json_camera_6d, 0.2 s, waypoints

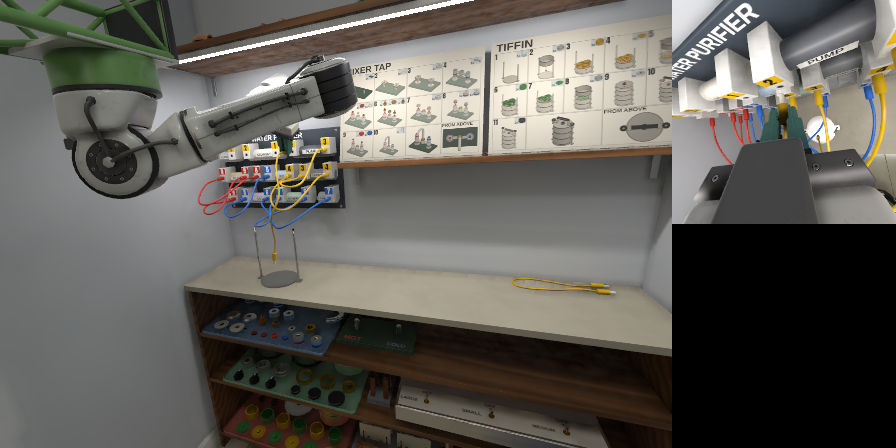R -173 -258 1056, -3 56 83, 89 39 -23, 14. Base. Camera 476, -7 -96 -26
{"arm": {"position": [-0.173, -0.258, 1.056], "rotation": [0.452, -0.733, 0.509, 0.892, 0.393, -0.225], "gripper": 0.014}, "base": [0.000, 0.000, 0.000]}

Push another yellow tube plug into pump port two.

{"arm": {"position": [-0.172, -0.258, 1.058], "rotation": [0.452, -0.733, 0.507, 0.891, 0.393, -0.227], "gripper": 0.000}, "base": [0.000, 0.000, 0.000]}
